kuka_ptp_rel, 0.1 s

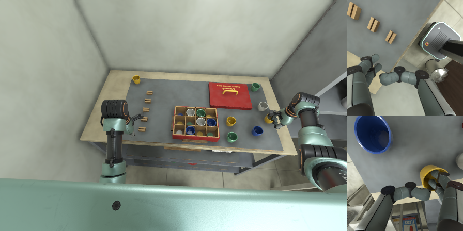R joints 31 33 45 28 -81 -13, 513 -547 915, 0 0 -100, 98 -17 0, 18, tips 0 26 100, 12 62 147, -12 60 146. L joints -2 -7 118 -7 -112 27, 403 214 998, 7 0 -100, -86 -50 -6, 17, tips 0 -26 100, 12 -62 146, -12 -59 147. Torso joints 892. Base. Camera 122 1 1639, 52 2 -85, 4 -100 0

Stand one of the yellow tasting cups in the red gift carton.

R: GRIP(17.8)
R: SET_index({index_x 0.0, index_y 1.7, index_z 0.0})
R: SET_middle({middle_x 0.0, middle_y -5.5, middle_z -0.2})
L: GRIP(17.6)
